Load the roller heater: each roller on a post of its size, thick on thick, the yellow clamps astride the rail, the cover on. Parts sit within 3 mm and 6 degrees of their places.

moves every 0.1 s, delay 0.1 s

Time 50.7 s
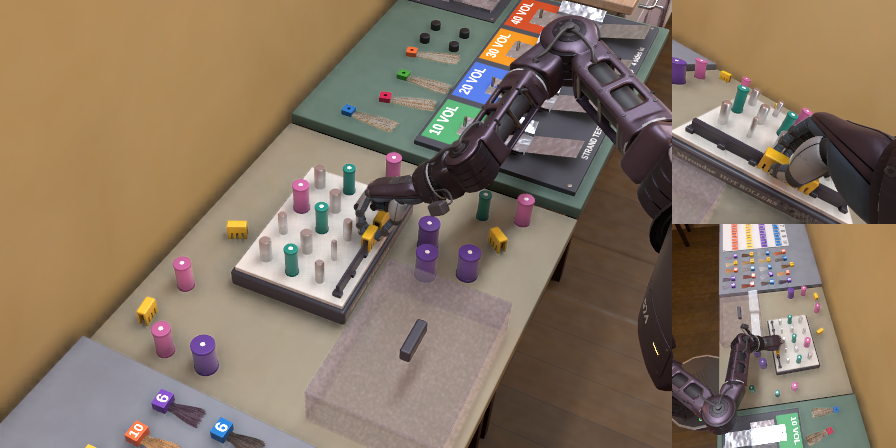C545 R510747492469594485414480547011t512527604i520551605m505551605r491536547l482535543e587694537

hold
hold
R500501499t501507498i500497499m500497499
R500501499501500500500t501500500i500499500m500499500
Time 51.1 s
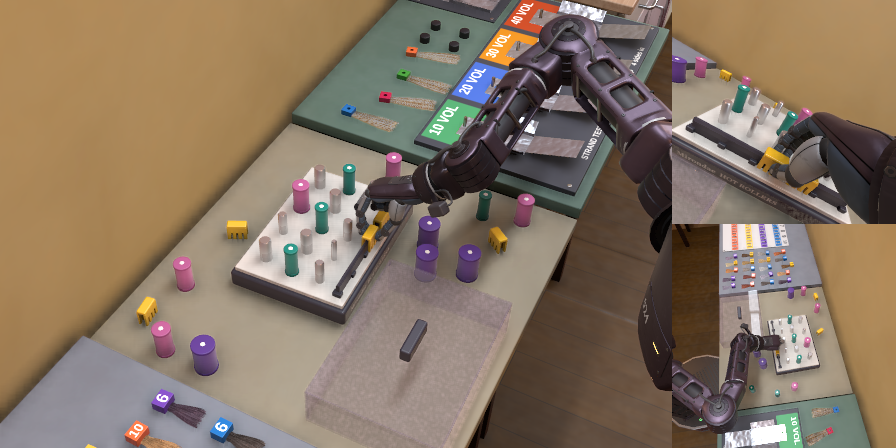C545 R511747492470594486414480547011t512527604i520551605m505551605r491536547l482535543e587693537

Rt500498500i500502500m500502500
R500497499t500497500i500504500m500504500
R500490499
R499483498r500500501l500500501
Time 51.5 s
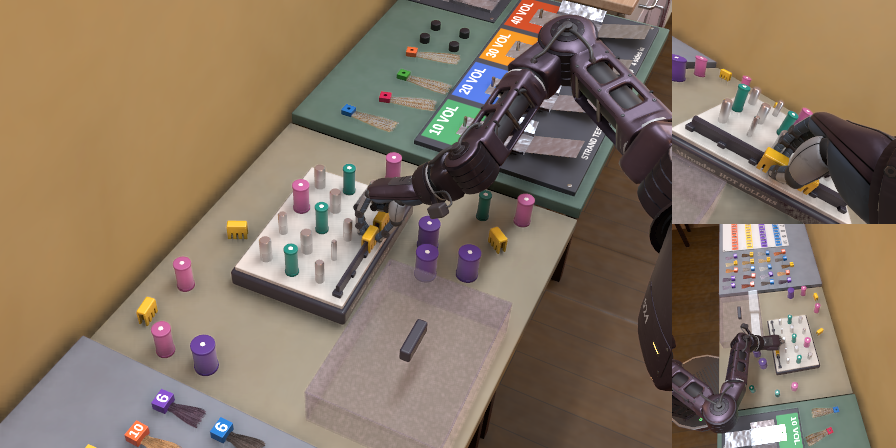C545 R511747492470594487414479547017t512524604i520554605m505554605r491536547l482535543e587693537

R495478495500501499500m500501500r500500503l500498502
R489478490499502498500t500495500i500505500m500506500r500499503l500499502
R476481481498504497500t500488500i500512500m500512500r500499505l501499504
R464485473498505496500r500499504l500500503e455478474
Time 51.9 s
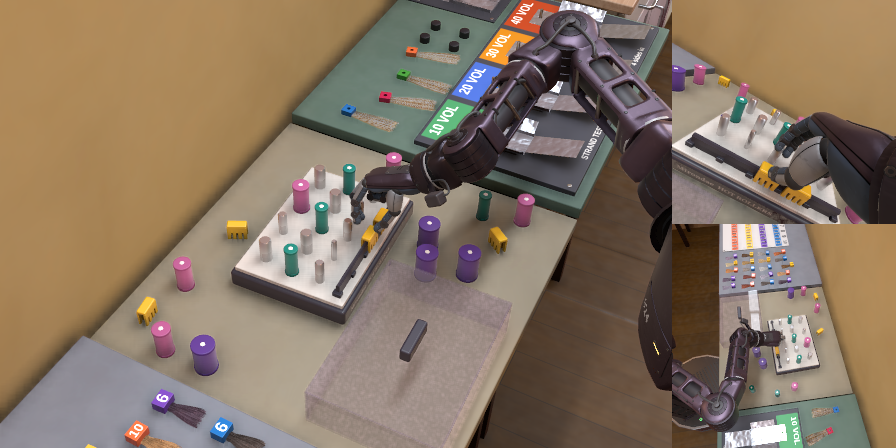C545 R509740490471595487414480548021t512522604i520556605m505557605r491535550l481534545e585691536

R454489466497506495500r500499504e446476464
R451491463497507495500l500500501e446480458
R450494463496508495500r500500502l500500501e449488455
R451497463496508495500e453493452
